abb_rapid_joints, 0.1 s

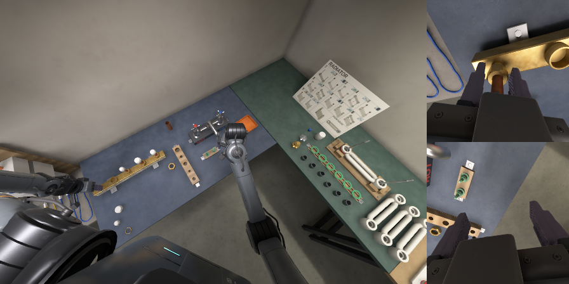R joints 19 -9 -37 84 17 -106 22, 462 33 231, 0 0 -100, 0 -100 0, 94. L joints -14 89 -81 83 4 6 118, 18 653 80, 0 0 -100, 47 -88 0, 38. Torso joints 638. Base. Head 22 69. Camera 212 21 945, 34 14 -93, 37 -93 0
T_ROB_R: MoveAbsJ [19.3,-9.4,-37.4,84.0,16.9,-105.6,21.9], vmax, fine, tool0;
T_ROB_R: g_MoveTo 94.0;
T_ROB_L: MoveAbsJ [-13.5,89.2,-80.5,83.4,4.2,5.5,118.4], vmax, fine, tool0;
T_ROB_L: g_MoveTo 38.3;
Set_torso [637.9];
Set_base [0.0,0.0,0.0];
Set_head [21.9,68.7];

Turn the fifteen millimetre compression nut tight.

T_ROB_L: MoveAbsJ [-14.0,89.2,-79.9,83.4,3.9,5.5,145.1], vmax, fine, tool0;
Set_head [22.0,68.7];
